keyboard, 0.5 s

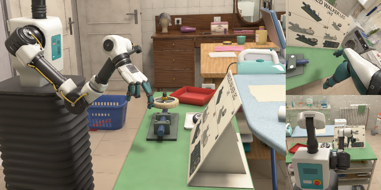R -30 399 1262, 0 100 0, 70 0 -72, 96, tips 15 -12 123, 23 106 124, 6 106 125, -10 40 66, -21 39 60. Base. Camera 588, -1 29 96, 100 4 0

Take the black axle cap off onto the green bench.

> w1 B -5 144 3.9
